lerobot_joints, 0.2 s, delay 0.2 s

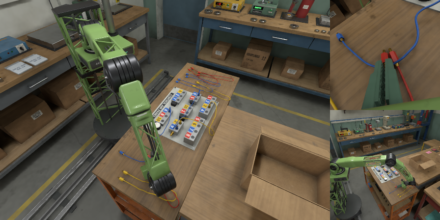R joints 14 78 65 1 91 0, 840 -186 15, -78 20 -59, 25 97 0, 4. Torso joints 816. Base. Camera 1244 -409 883, -51 45 -73, 66 75 0
{"j1.pos": 13.7, "j2.pos": 77.8, "j3.pos": 65.3, "j4.pos": 0.8, "j5.pos": 91.0, "j6.pos": 0.5, "grip.pos": 4, "t1.pos": 815.6, "forward.pos": 0.0, "left.pos": 0.0, "turn_left.pos": 0.0}

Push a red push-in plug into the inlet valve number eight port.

{"j1.pos": 14.4, "j2.pos": 77.6, "j3.pos": 65.5, "j4.pos": 0.2, "j5.pos": 91.0, "j6.pos": 0.0, "grip.pos": 7, "t1.pos": 815.6, "forward.pos": 0.0, "left.pos": 0.1, "turn_left.pos": 0.0}
